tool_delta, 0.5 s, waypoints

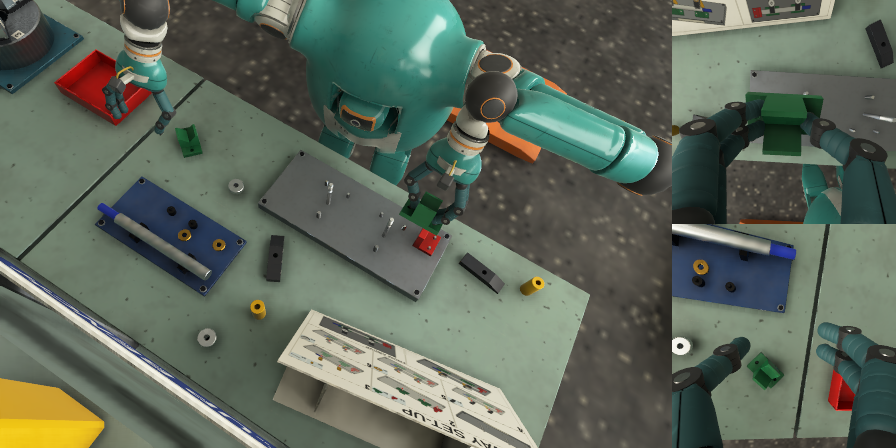R -326 725 557, -28 93 -24, -92 -18 34, 64, tips 0 -42 145, 12 40 147, -12 40 147. L 233 691 365, -16 94 -30, -86 2 51, 29, tips 0 23 145, 12 -23 146, -12 -23 147. Camera 1766, 8 90 42, 100 -9 0

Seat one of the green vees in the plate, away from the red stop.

R500500500500500500500t500500500i500501500m500501500 L455648528496466500485t500467483i500525490m500528489
